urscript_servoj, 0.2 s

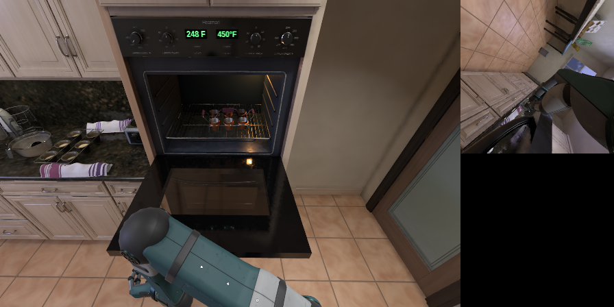R joints -52 61 126 -78 -90, 411 394 147, 94 23 -25, -28 94 -20, 0, tips 15 42 124, 22 51 125, 4 49 125. Torso joints 841. Base. Head -15 38. Camera 24 152 945, 76 -20 -62, -26 -97 0
servoj([-0.9074, 1.0699, 2.1939, -1.3669, -1.5734])
rq_move(255)
set_thumb([0.015, 0.042, 0.124])
set_index([0.022, 0.051, 0.125])
set_middle([0.004, 0.049, 0.125])
set_torso([0.841])
set_base([0.000, 0.000, 0.0000])
set_head([-0.2619, 0.6690])

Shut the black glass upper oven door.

servoj([-0.8525, 1.0824, 2.1474, -1.3317, -1.5717])
set_thumb([0.015, 0.044, 0.123])
set_index([0.021, 0.049, 0.125])
set_base([0.000, 0.000, -0.0002])
